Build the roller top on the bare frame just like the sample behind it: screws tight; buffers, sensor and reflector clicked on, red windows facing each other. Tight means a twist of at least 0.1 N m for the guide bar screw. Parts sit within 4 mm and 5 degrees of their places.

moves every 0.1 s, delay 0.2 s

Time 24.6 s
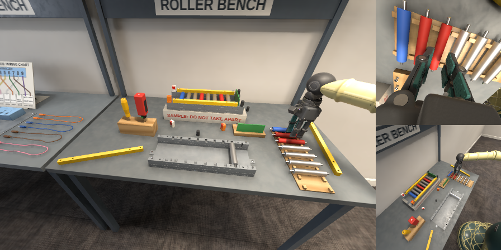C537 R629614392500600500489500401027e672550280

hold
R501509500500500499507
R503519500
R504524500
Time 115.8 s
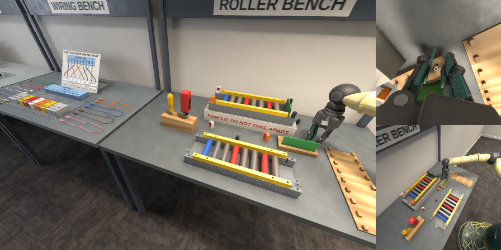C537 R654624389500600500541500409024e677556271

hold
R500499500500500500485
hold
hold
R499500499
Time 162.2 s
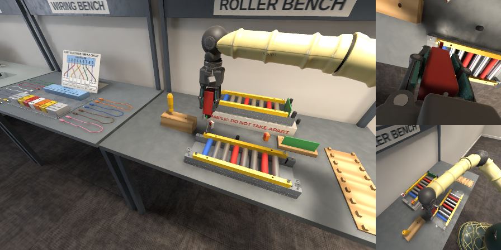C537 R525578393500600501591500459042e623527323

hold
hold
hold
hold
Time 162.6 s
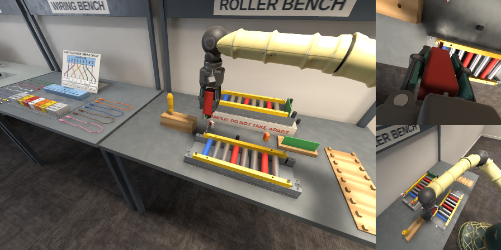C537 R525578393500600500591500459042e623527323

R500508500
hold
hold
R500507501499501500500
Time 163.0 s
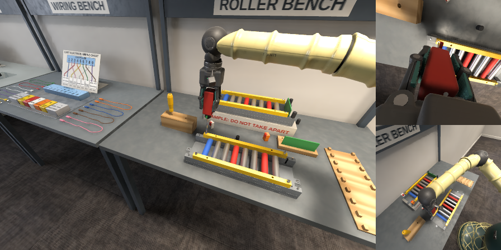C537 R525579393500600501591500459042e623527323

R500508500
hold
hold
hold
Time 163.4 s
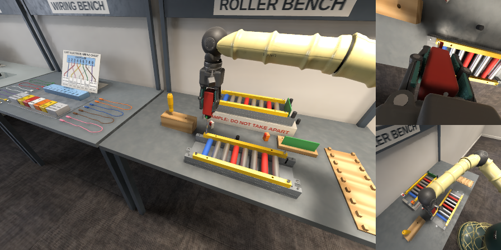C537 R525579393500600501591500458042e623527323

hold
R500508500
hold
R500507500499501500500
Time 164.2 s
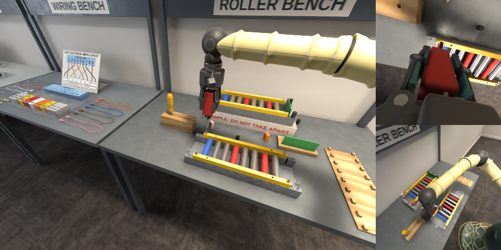C537 R525579393500600501591501458042e623527323

R500499501500501500500
hold
hold
hold
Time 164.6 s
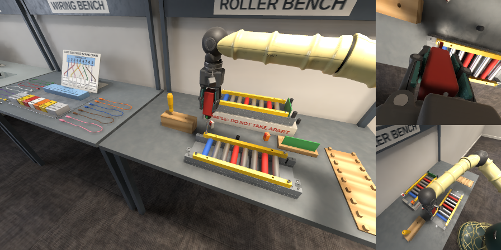C537 R525579393500600500591501459042e623527323

R503488499
R509478496
R527471488
R543476479
R554490477
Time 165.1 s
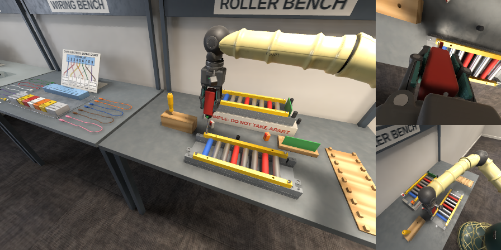C537 R527576392499600500591501458042e625526320

R559496477
R559497476498500499500
R558497474
R558499475
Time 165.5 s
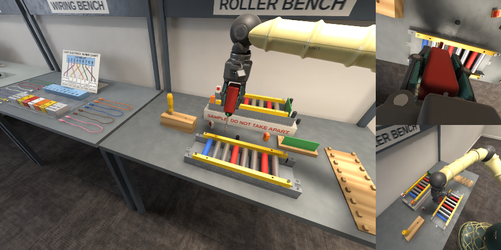C537 R548570383499600502591501458042e641526307

R559500475e539516458
R559501475
R558502475
R554503477
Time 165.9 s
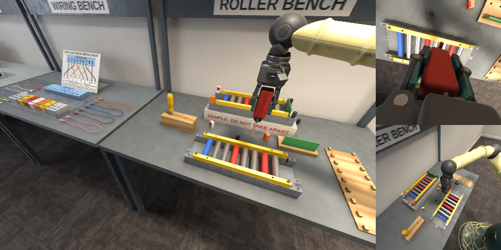C537 R574570373500600501591500458042e659530290

R547505480
R533510485
R519512491
R508508497
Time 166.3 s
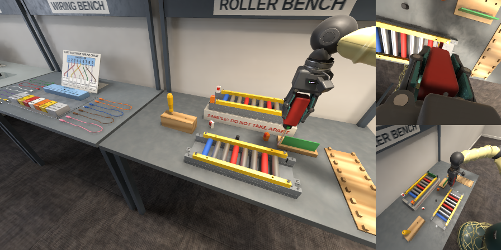C537 R597571364500600501591500458042e671537272

hold
R499499500500500499500
hold
hold
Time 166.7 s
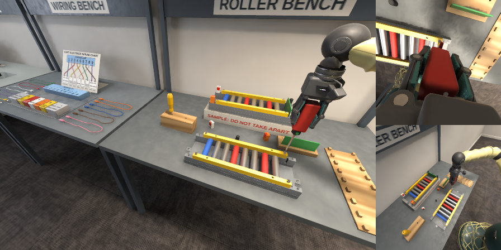C537 R602575361500600500591500458042e674540268

R500501500
R500504500500499500500
R500505500
R500504500
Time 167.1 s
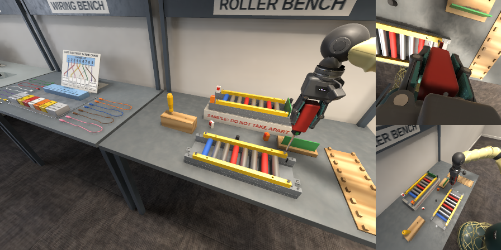C537 R602575362501600500591499458042e674540268

R500502500
hold
hold
hold
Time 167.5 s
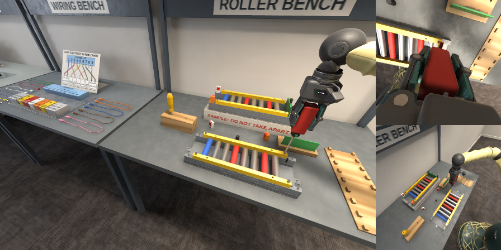C537 R603578362501600500591499459042e674541268

R499500500
R499503500
R500505500
R500507500
hold
R500507500
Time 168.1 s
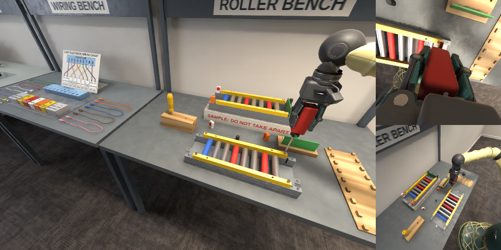C537 R603578362501600501591499459042e675541268

R500508500499501500500
hold
R500507500
hold
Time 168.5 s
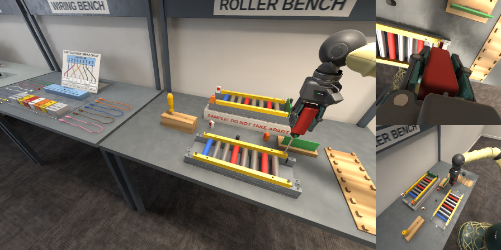C537 R603578362501600501591499458042e675541268

R500507500
R500507500
R500507500
hold
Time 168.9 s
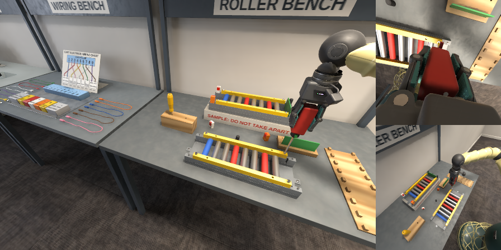C537 R603578362501600501591499458042e675541268

R500507500
R500507500499501500500
R500507500
hold
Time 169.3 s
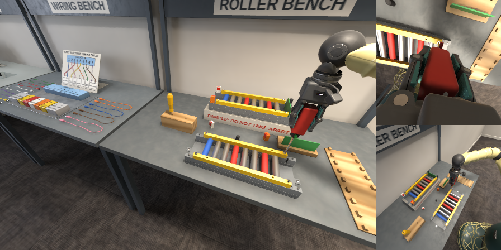C537 R603578362501600501591499458042e675541268

R500507500
R500508500
hold
R500507500
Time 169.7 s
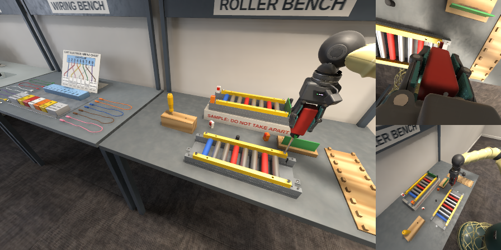C537 R603579362501600501590499457042e675541268

hold
R500507500
hold
R500507500499501500500
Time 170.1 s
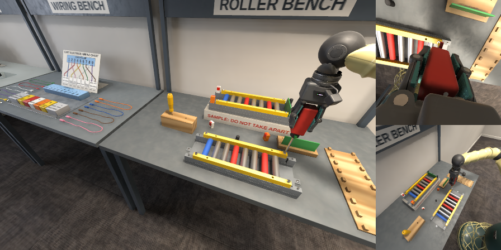C537 R603579362501600501590499457042e675541268

R500508500
hold
hold
hold
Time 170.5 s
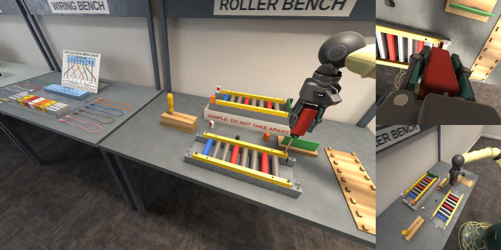C537 R603579362501600501590499457042e675541268

hold
hold
hold
R500499501500500500500
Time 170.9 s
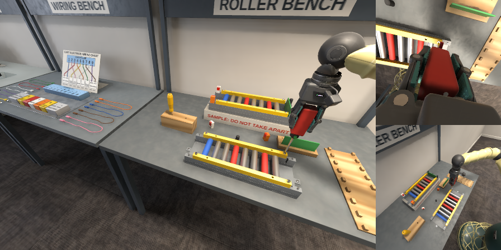C537 R603579362501600501591499458042e675541268

hold
hold
hold
hold
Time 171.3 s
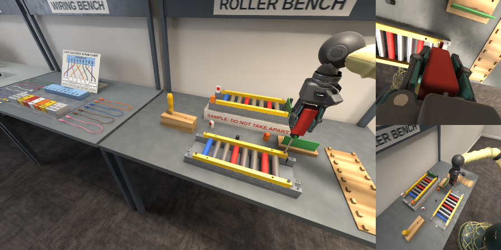C537 R603579362501600500592499460042e675541268

R499489498
R497480494
R490474478
R482470461
R476478449
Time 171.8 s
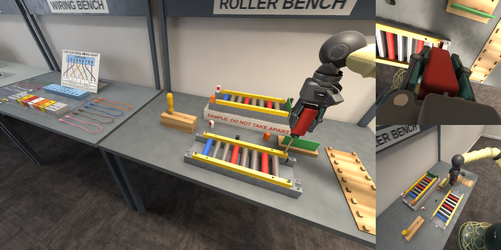C537 R602579361501600501591500459042e674541266

R476497450
R481503455e506503482
R482502459e505504486
R486506470
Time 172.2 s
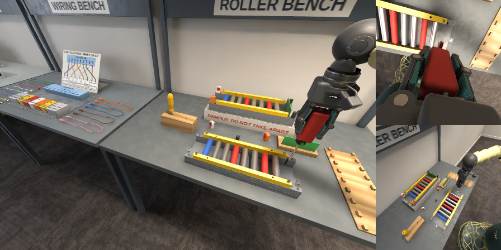C537 R595572343502600502591499458042e677538258

R491509483
R497507493
R499502498499500500500
hold
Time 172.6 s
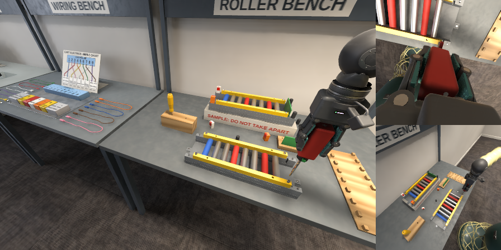C537 R589575330501600501591499458042e679540253

hold
R499501499500499500500
R500503498499499500500
R500503498499499500500
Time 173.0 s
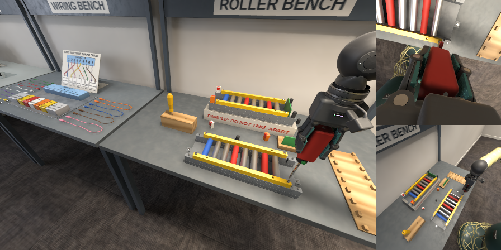C537 R589576329501600500591499458042e679540253

hold
R499499500
hold
R499499500
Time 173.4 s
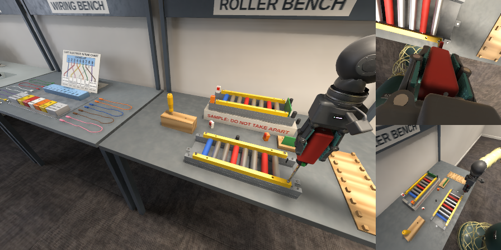C537 R589577329501600499591499459042e679541253

R499502500
R499504500
R500505500
R499506500
hold
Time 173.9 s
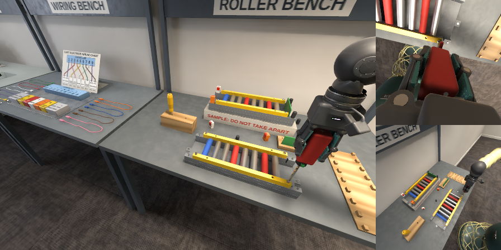C537 R589578329501600499591498459042e679541254

R500507500
R500506501500501501500
hold
hold
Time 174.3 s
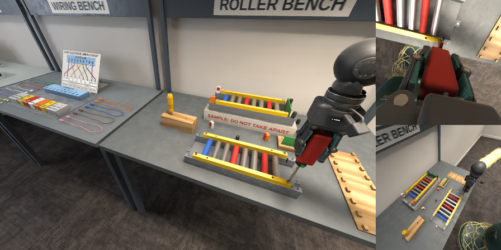C537 R589578329501600499591498459042e680541254

hold
hold
R500506500
hold
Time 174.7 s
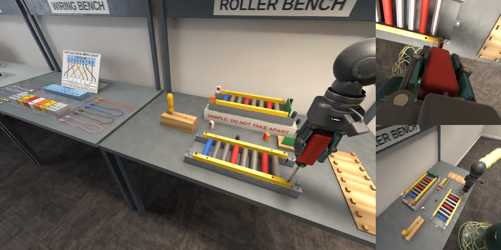C537 R589579329502600499591498458042e679541254

hold
R499506500500501500500
hold
hold
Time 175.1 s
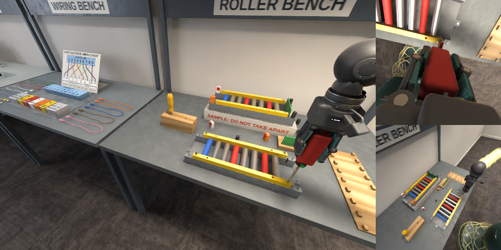C537 R589579329501600499591498458042e680541254

R500506501
hold
R500506500
hold
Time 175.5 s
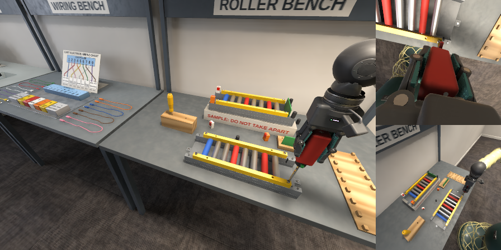C537 R589579329502600499591498458042e679541254

R500506500
hold
R500506501500501500500
hold
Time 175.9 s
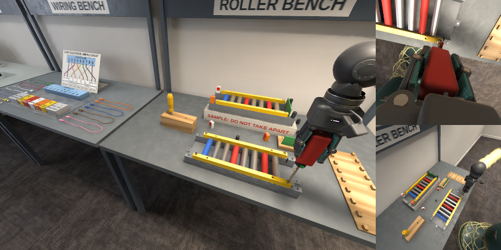C537 R589579329502600499591498458042e680541254

R500506500
hold
hold
hold
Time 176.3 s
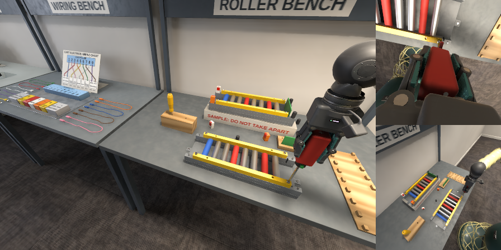C537 R589579329502600499590498457042e680541254

R500506501
hold
R499506500500501500500
R500499500500501500500
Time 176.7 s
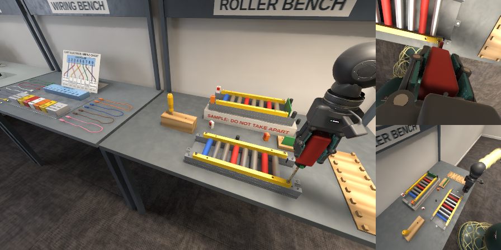C537 R589580329501600499591498458042e680541253

hold
hold
R499499500
hold
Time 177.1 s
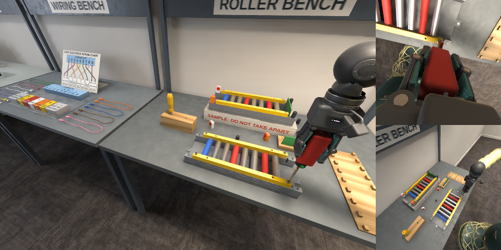C537 R589580329501600499591499459042e680541253

R499497501
R496488502
R490478504
R472471511
R453477517
R444490523
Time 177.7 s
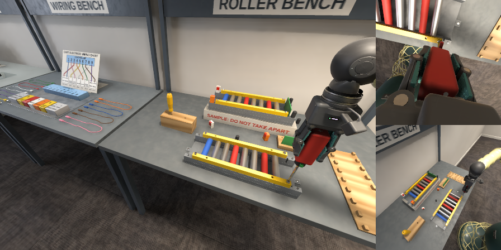C537 R587577330501600498591498458042e677539255

R442496525e466475553
R441498524e463479553
R440499524501500500500e460480551
R439500525
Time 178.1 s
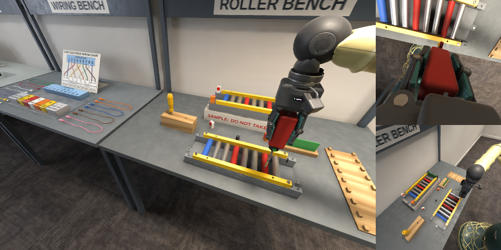C537 R566570338502600498591498458042e666526274

R440500525
R440501524
R441502524
R445504523
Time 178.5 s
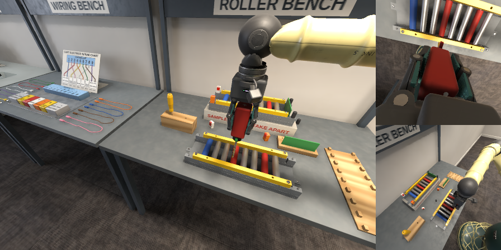C537 R540570349502600498591497458042e647517296

R451506520
R466509514
R480511508
R492508503
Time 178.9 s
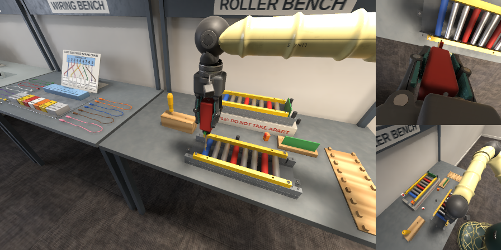C537 R517572358502600498591497458042e626513312

hold
hold
hold
R500501499501499500500
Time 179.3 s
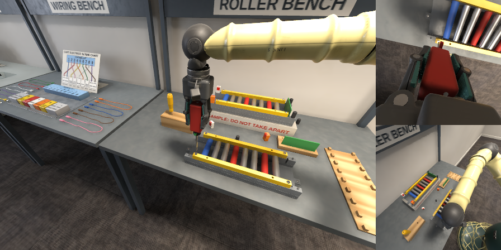C537 R511575360502600499591498458042e622514316

R500503499
R500504499
R499503499
R499502499
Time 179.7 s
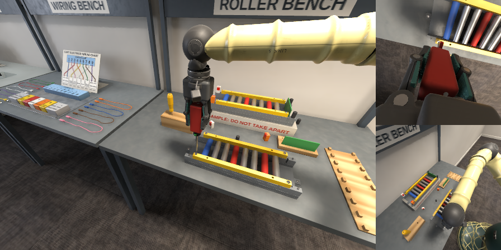C537 R511576360501600500591499459042e622514316

hold
hold
hold
R500500500
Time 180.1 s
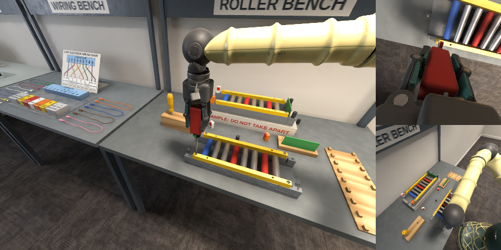C537 R511577360501600500591499459042e622515316

R500503500
R500505500
R500507500
hold
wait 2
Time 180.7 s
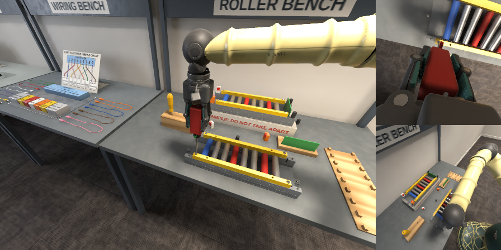C537 R511578360502600500591499459042e622515316

R500507501502501501500
hold
R501507501
hold
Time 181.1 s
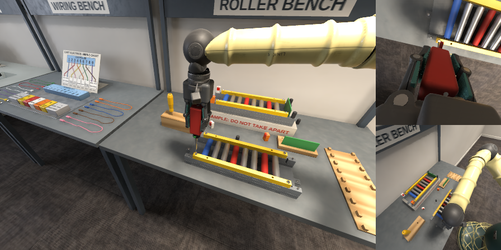C537 R511578360500600499591500458042e623516316

hold
hold
R501507501
hold
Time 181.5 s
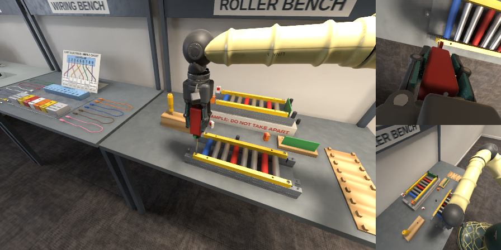C537 R511578360501600498591499458042e623515316

hold
R499507502501501500500
hold
R501507500
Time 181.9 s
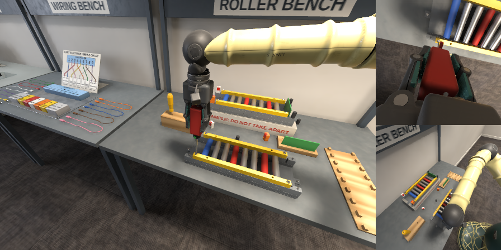C537 R511578360501600498591499458042e622515317

hold
hold
hold
R501507500
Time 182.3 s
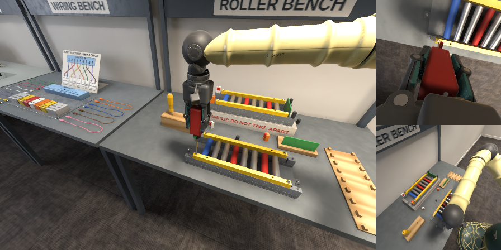C537 R511578360501600498590498457042e622515317

hold
R499507501500501501500
hold
R502507500
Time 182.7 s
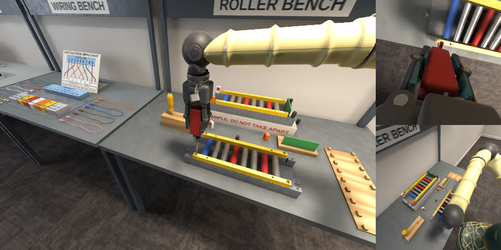C537 R511579360502600498590498457042e622515317

hold
hold
R500505501
R500506500
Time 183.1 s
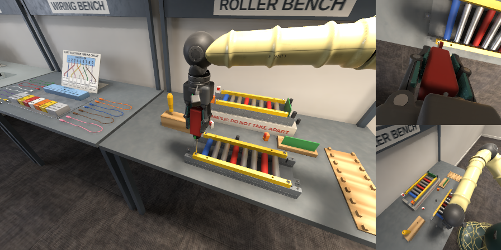C537 R511579360501600500590499456042e623516316

R500506500
R500507501500501499500
hold
hold
